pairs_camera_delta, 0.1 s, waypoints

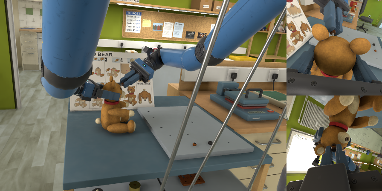R -75 -53 891, -71 55 -44, 69 64 -33, 12. L -123 -10 864, 80 20 57, 50 30 -81, 81. Base. Camera 417, 8 -95 -31

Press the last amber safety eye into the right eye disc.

R: position x=-7 y=+5 z=-4 rotation rx=+0.6 ry=+0.3 rz=-0.5 grip=-12 | L: position x=+0 y=+0 z=-1 rotation rx=-0.1 ry=+0.4 rz=-0.4 grip=-10 | base forward=+0 left=+0 turn_left=+0.0
